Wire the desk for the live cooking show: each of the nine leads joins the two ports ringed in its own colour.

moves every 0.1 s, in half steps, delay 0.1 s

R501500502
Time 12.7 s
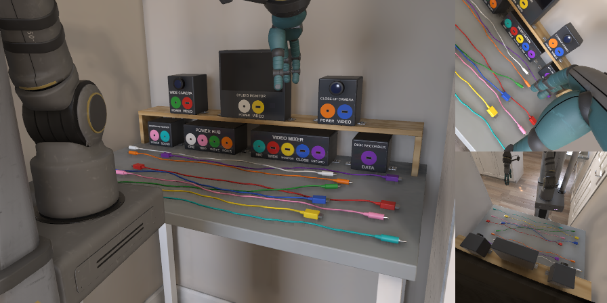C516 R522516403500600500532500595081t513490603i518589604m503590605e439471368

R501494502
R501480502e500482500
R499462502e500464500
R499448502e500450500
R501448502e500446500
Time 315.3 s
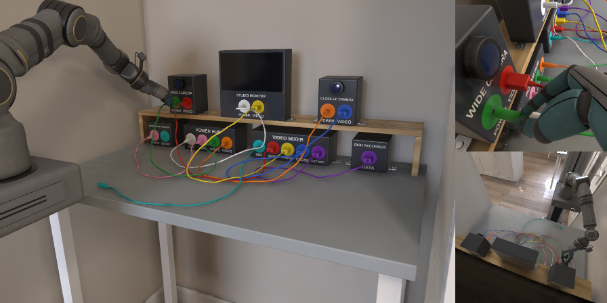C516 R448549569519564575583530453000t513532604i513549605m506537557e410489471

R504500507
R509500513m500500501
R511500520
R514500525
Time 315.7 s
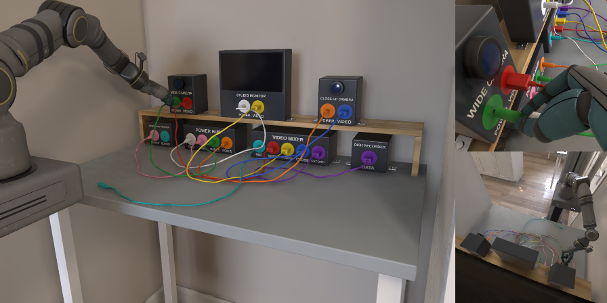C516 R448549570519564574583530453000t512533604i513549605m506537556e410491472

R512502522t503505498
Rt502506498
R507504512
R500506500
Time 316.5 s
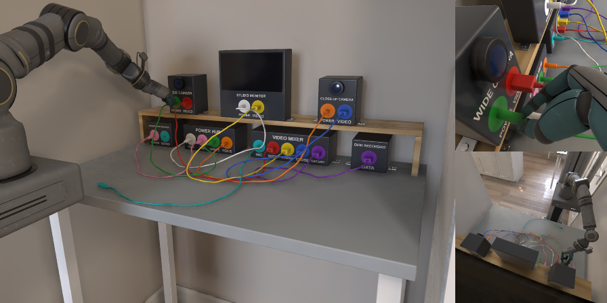C516 R449549571519564575583530453000t510533604i513550605m506537557e410491472

hold
Rt501507498i501496499
Rt501506498
Rt500506498m500500499
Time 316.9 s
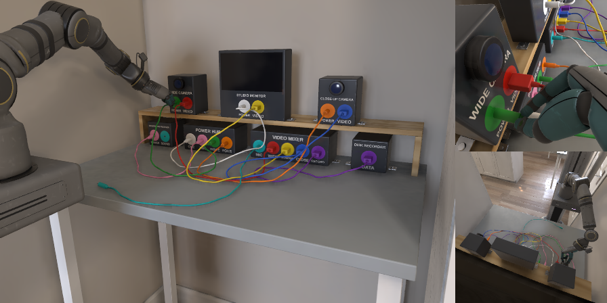C516 R449549570519564575583531453000t512533604i514548605m506537557e410490472

Rt500504499i500497499
R501498498t500501500i500499500
R499496496t500499500i500501500m500500501
R497496495t500499500m500500501
R496490491t500498500i500502500
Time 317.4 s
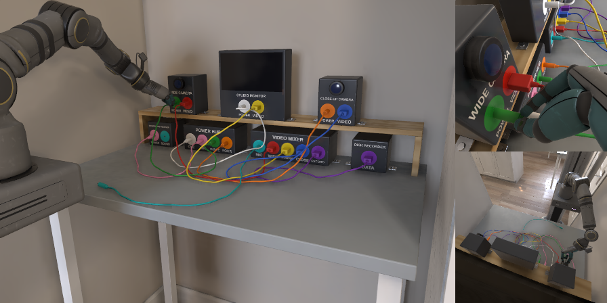C516 R449549570519564575583530453000t512532604i514549605m506537556e410490471

R490470476t500497500i499503500
R480448459502498501500t500494500i499505500m500500501
R469444439507494496500t500494500m500500502
R463458425513488491500
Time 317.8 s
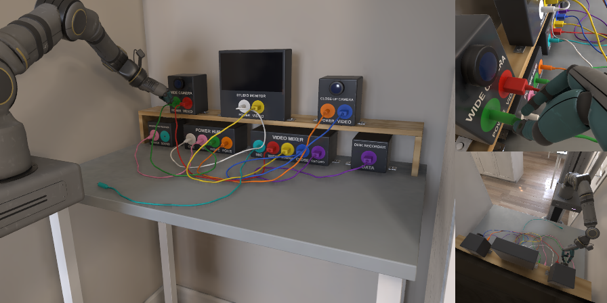C516 R446544565519563575583531454005t512528604i513553605m506537557e410480466

R460482414521480485500m500500502
R460502406526476482500t501498500
R459516401528470481500m500500502
R459526401526468480500
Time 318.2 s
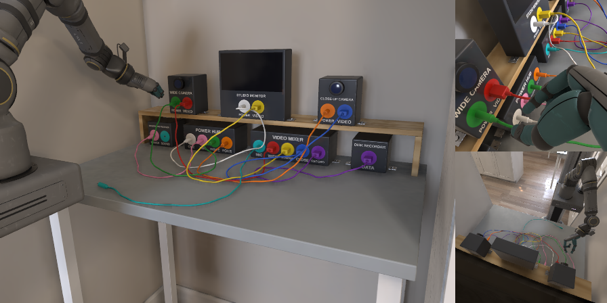C516 R440540552515551585590527467009t513524604i513555605m506537559e404465454

R464532407522466481500m499500502
R471536413518464482500
R477542419512460480500
R482544424508458479500m500500501
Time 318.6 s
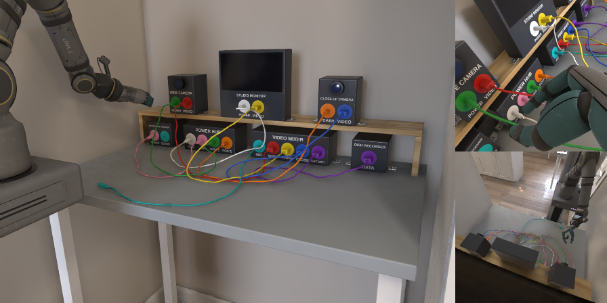C516 R435544538505540591597520486010t513523604i513555605m505537561e403462449

R487548428504456478500
R490550431502456478500
R492552431500454479500
R492552431498454479500
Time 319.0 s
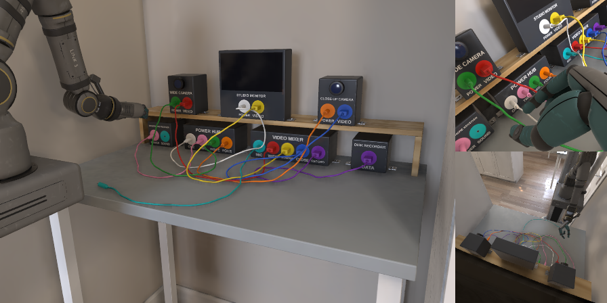C516 R432553524486538591599506513010t513523604i513555605m505537562e409464450

R492552431498454477500
R494552432498456477500
R494552432500456477500
R494552432500456479500
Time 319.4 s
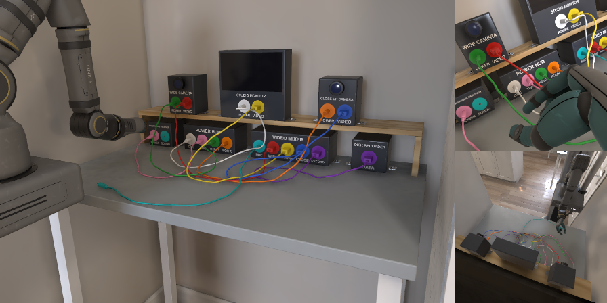C516 R430562513468542585592493538010t513523604i513555605m505537562e418470454

R493550427497456481500
R492550425492458483500
R491546421487462488500e529534508
R493546415481468495500e522524504
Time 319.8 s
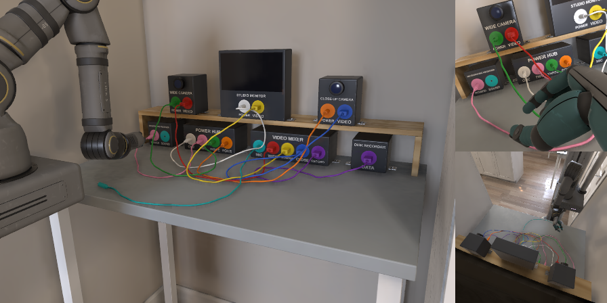C516 R429570500454548575579485559010t513523604i513555605m505537562e425478456

R493544409472472503500e515514500
R493542407467476507500
R494534419469482508500
R493526438476488506500
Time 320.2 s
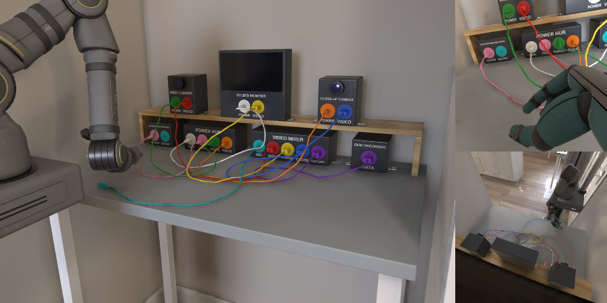C516 R427578485443558558569495572010t513523604i513555605m505537562e427480456

R494516461484492504500
R498508479
R501504490
R501500496498498501500
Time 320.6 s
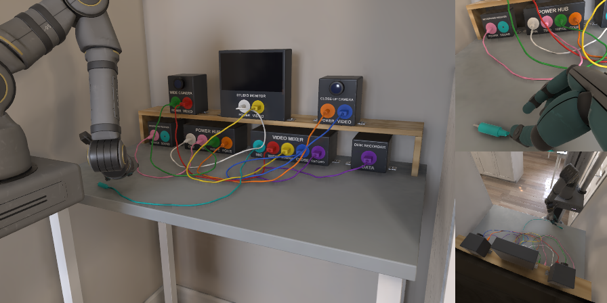C516 R426581478439561551566503575010t513523604i513555605m505537562e428480455

R500500500
hold
hold
R488512511
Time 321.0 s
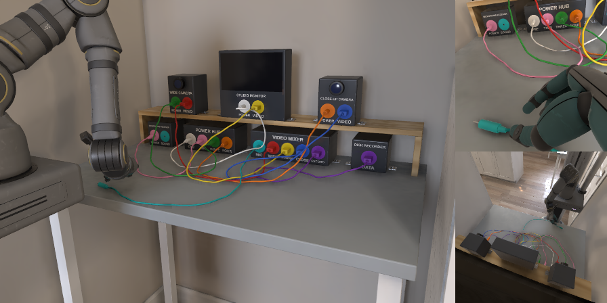C516 R426581477438561549565504576010t513523604i513555605m505537562e428480455

R478522521
R467532528
R467532530
R475530524
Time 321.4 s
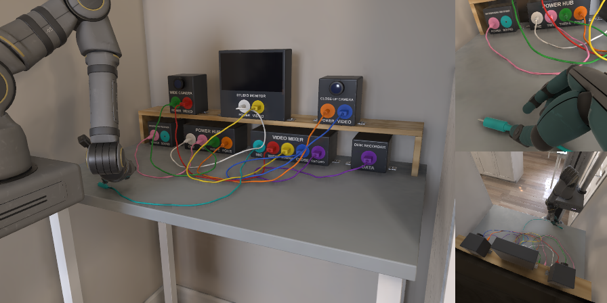C516 R422585480438561549565504576010t513523604i513555605m505537562e428483458

R482524518
R489516509
R492510506
R497506503
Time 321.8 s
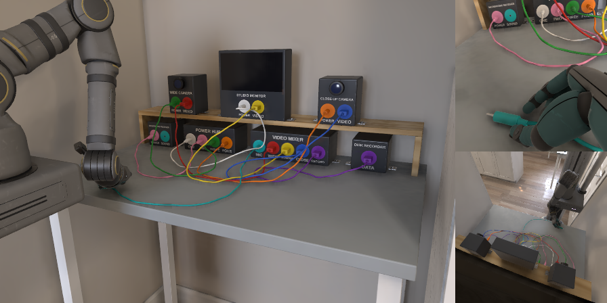C516 R419589483438561549565504576010t513523604i513555605m505537562e428486460

hold
hold
hold
Rt500504500i500496500
hold
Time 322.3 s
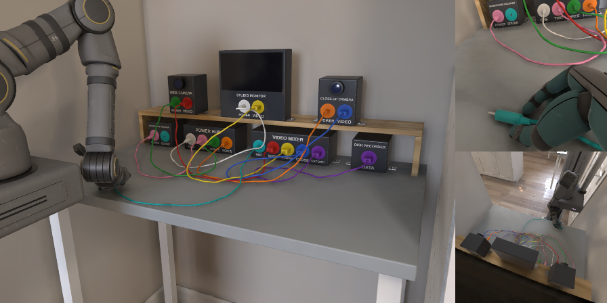C516 R419589484438561549565504576010t513523604i513554605m505537562e428487461

Rt500504500i500496500
Rt499504500i500495500
Rt499504500i500495500
Rt500504500i501494500
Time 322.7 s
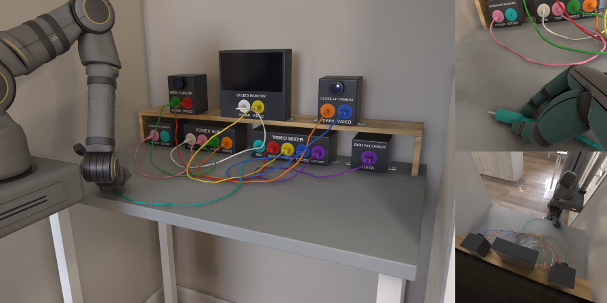C516 R419589484439561550565504576003t513528605i513550606m505537562e428487461

Rt500502500i500497499
Rt501506498i501493497m500500499
Rm500500497
R500500500t500508498i501493498
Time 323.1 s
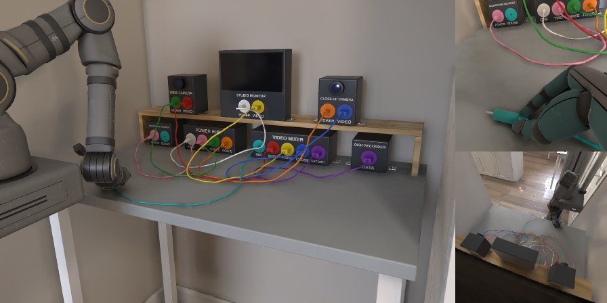C516 R419589484438561549565504576000t513530604i514547605m505537562e428487461

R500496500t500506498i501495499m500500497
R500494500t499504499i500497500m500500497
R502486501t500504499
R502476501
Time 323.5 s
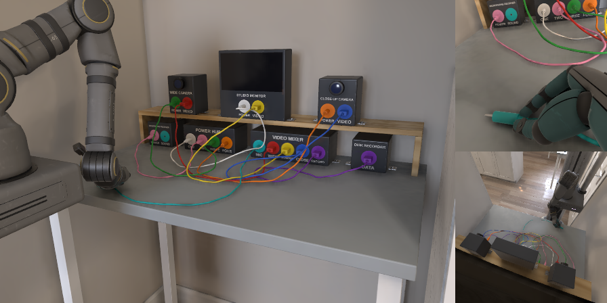C516 R419589484438561549565504576000t513531604i513547606m505537558e428486460

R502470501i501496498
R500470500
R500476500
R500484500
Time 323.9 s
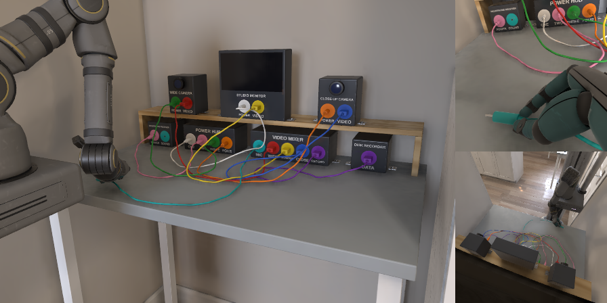C516 R419584484439562549565504576000t513531604i514545605m505537557e426482459

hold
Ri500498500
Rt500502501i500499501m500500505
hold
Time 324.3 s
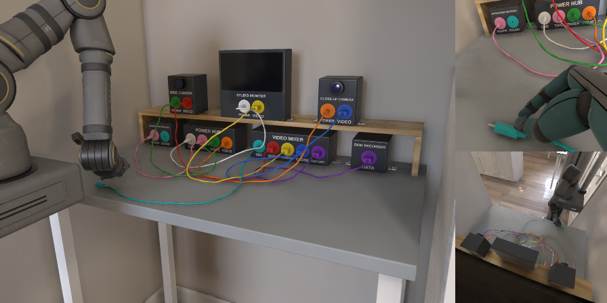C516 R419583484438561549565504576000t513533604i514544605m505537557e425480458

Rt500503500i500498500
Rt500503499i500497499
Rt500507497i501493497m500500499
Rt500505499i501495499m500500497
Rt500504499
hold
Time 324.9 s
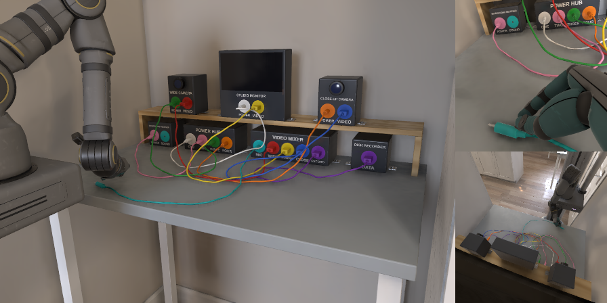C516 R419583484438561549565504576000t512534605i514543606m505537560e425480458

Rt501501499i500499499
Rt500495500i499506500m500500502
Rt500491500i498513501m500500503
Rt500491500i498515501m500500503
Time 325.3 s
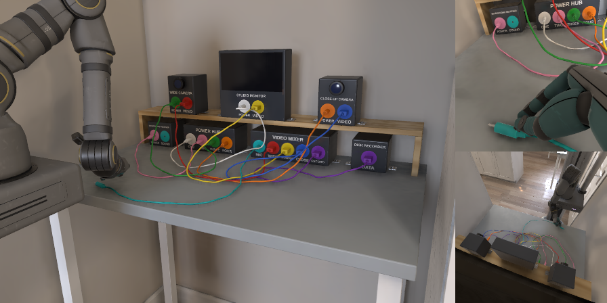C516 R419583484438561549565504576000t513532605i514543605m505537559e425480458

Ri499511500
Ri500504498
hold
hold
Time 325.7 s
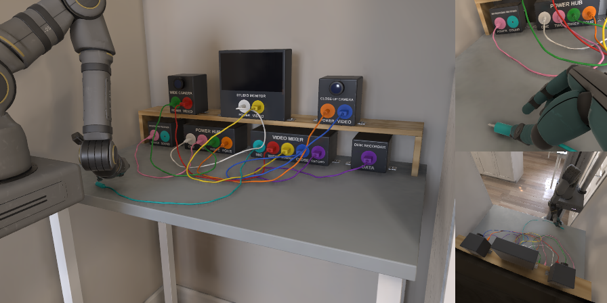C516 R419583484438561549565504576010t512524605i513555606m505537562e425480458

hold
R502498501
R503486497
R508474494
R520480481
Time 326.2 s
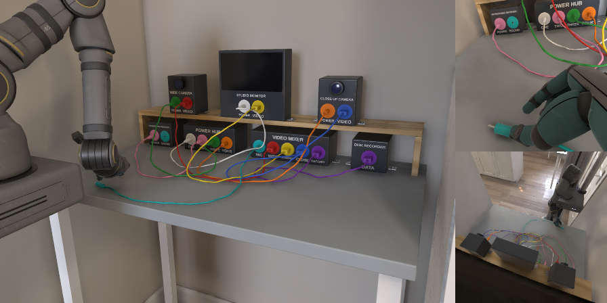C516 R419582483438561549565504576010t513523605i513555605m505537562e425479457

R533494470
R538504467
R533506472
R522506481
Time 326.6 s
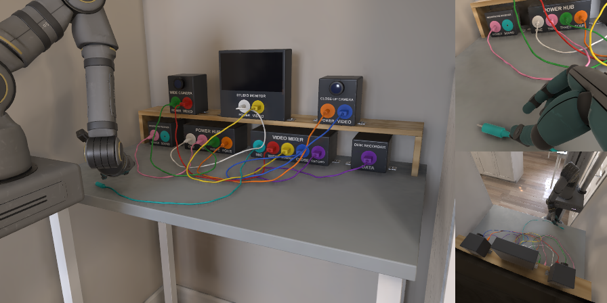C516 R424581479438561549565504576010t513523605i513555605m505537562e428478454

R513504489
hold
hold
hold
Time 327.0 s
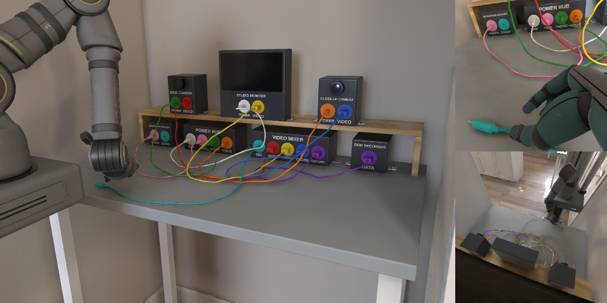C516 R426581477438561549565504576010t513523605i513555605m505537562e429479454

R484510512500502500500
R469522522
R458530532500504500500
R457532534
R465530528
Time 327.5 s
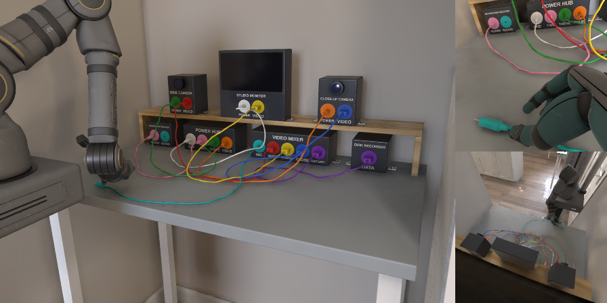C516 R422584480439561550566504575010t513523605i513555605m505537562e429482456

R475526522
R484518512
R492512508
hold
